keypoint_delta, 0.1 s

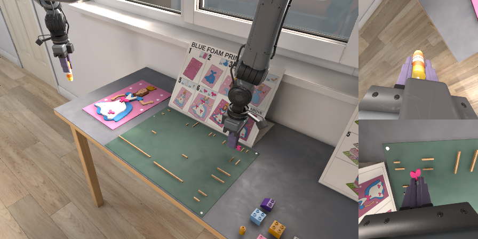R 187 627 696, 0 100 0, -55 0 -84, 5. L -520 561 1146, 0 100 0, -2 0 -100, 26. Base. Camera 1391, 0 60 80, 100 0 0

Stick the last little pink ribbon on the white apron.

R496500502503500504499500496 L500500500500500511500500489
